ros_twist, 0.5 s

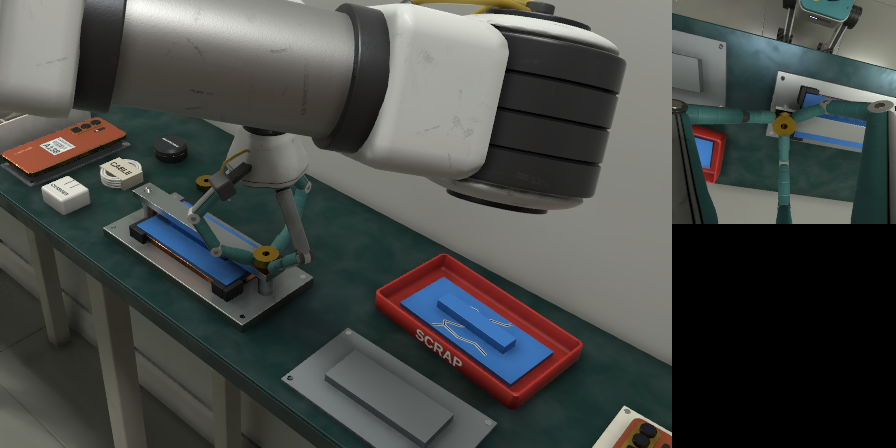R 450 -102 35, 0 0 -100, 28 96 0, 24, tips 0 -18 166, 17 9 166, -16 9 167. Base. Camera -36 -615 623, 62 53 -58, 68 -73 6

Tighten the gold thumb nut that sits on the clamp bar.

twist: {linear: {x: 0.001, y: 0.000, z: -0.001}, angular: {x: 0.01, y: 0.00, z: -2.18}}
gripper: {position: 0.009}
thumb: {thumb_x: 0.000, thumb_y: 0.000, thumb_z: 0.000}
index: {index_x: 0.000, index_y: 0.000, index_z: 0.000}
middle: {middle_x: 0.000, middle_y: 0.000, middle_z: 0.000}
cmd_vel: {linear: {x: 0.000, y: 0.000}, angular: {z: 0.000}}
